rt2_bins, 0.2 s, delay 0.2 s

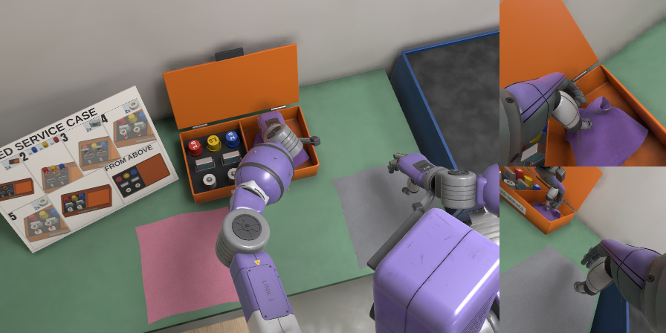R 394 -251 107, 2 0 -100, 100 2 2, 44, tips 15 29 124, 21 88 125, 4 88 125, -10 40 66. L 664 -27 43, 5 -1 -100, -99 14 -5, 36, tips 15 -21 124, 21 -72 125, 4 -72 126, -12 -72 121. Base. Camera 69 255 1300, 39 -13 -91, -38 -93 -3

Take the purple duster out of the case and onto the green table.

0 128 128 128 128 128 128 138 128 128 128 128 128 128 128 128 128 128 128 128 128 128 125 128 128 128 160 128 128 128 128 128 128 128 128 128 128 128 128 128 128 128
